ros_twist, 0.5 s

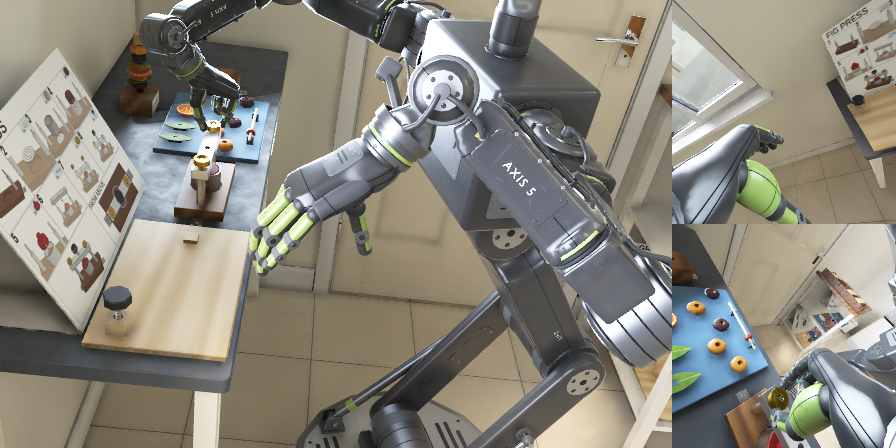R 416 -324 120, 0 -3 -100, -97 -26 1, 14, tips 13 26 124, 16 65 125, 7 45 63, -10 42 56, -22 42 51. L 407 359 325, 0 -1 -100, -100 0 0, 96, tips 15 12 123, 21 -106 124, 4 -106 125, -13 -107 122, -28 -104 102. Base. Camera 613 987 806, -28 -78 -56, -96 26 13

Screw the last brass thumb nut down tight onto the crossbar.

right_twist: {linear: {x: 0.000, y: 0.002, z: -0.001}, angular: {x: 0.00, y: -0.01, z: -2.11}}
right_gripper: {position: 0.000}
right_thumb: {thumb_x: 0.000, thumb_y: 0.000, thumb_z: 0.000}
right_index: {index_x: 0.000, index_y: 0.000, index_z: 0.000}
right_middle: {middle_x: 0.000, middle_y: 0.000, middle_z: 0.000}
right_ring: {ring_x: 0.000, ring_y: 0.000, ring_z: 0.000}
right_little: {little_x: 0.000, little_y: 0.000, little_z: 0.000}
left_twist: {linear: {x: 0.000, y: -0.001, z: 0.000}, angular: {x: 0.00, y: 0.00, z: 0.00}}
left_gripper: {position: 0.096}
left_thumb: {thumb_x: 0.000, thumb_y: 0.000, thumb_z: 0.000}
left_index: {index_x: 0.000, index_y: 0.000, index_z: 0.000}
left_middle: {middle_x: 0.000, middle_y: 0.000, middle_z: 0.000}
left_ring: {ring_x: 0.000, ring_y: 0.000, ring_z: 0.000}
left_little: {little_x: 0.000, little_y: 0.000, little_z: 0.000}
cmd_vel: {linear: {x: 0.000, y: 0.000}, angular: {z: 0.000}}
